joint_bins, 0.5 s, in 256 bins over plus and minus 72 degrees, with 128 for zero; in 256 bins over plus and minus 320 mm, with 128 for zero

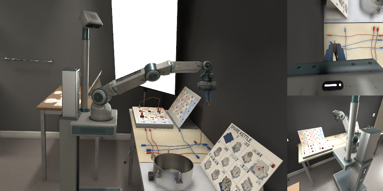R joints 18 55 36 36 -53 91 -96, 739 -182 332, 5 -40 -91, -99 -11 -1, 11. Torso joints 558. Base. Camera 170 -1601 683, 11 97 -23, 99 -9 7

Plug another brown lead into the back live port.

118 120 141 119 140 150 138 0 128 128 128 128
